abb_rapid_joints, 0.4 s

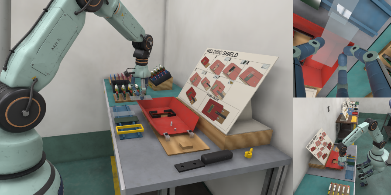R joints -24 22 90 0 57 -51, 461 223 104, -1 8 -100, 27 96 7, 28, tips 0 -45 147, 9 6 147, -9 6 147. Torso joints 180. Base. Camera 29 -589 390, 48 82 -32, 87 -50 1
MoveAbsJ [-23.7,21.7,90.1,0.1,57.3,-50.9], vmax, fine, tool0;
g_MoveTo 28.4;
Set_thumb [0.0,-44.7,147.4];
Set_index [8.6,6.5,146.8];
Set_middle [-8.9,6.5,146.9];
Set_torso [180.0];
Set_base [0.0,0.0,0.0];

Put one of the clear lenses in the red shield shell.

MoveAbsJ [-12.5,25.3,84.6,6.0,59.7,-65.2], vmax, fine, tool0;
g_MoveTo 13.2;
Set_thumb [0.0,-34.5,145.6];
Set_index [8.7,1.6,145.8];
Set_middle [-9.5,1.6,145.9];
Set_base [0.0,0.1,0.0];
